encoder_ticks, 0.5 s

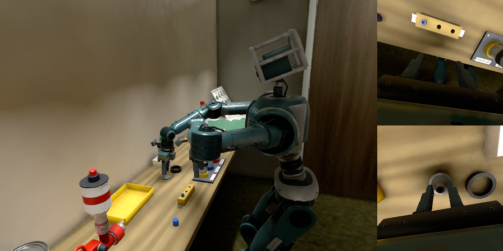R joints 91 -10 -113 47 100 -69 57, 564 71 42, 14 0 -99, 0 -100 0, 30. L joints 103 57 -102 131 -85 84 -108, 339 200 132, 0 0 -100, 0 -100 0, 67. Torso joints 396. Base. Camera 66 1090 606, 32 -91 -28, -95 -32 -5
3081,1933,764,2587,3180,1262,2699,30,3222,2701,884,3535,1078,3009,824,67,396,0,0,2048

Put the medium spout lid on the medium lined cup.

3075,1928,763,2578,3181,1261,2694,7,3223,2701,884,3535,1079,3010,824,67,396,0,0,2048
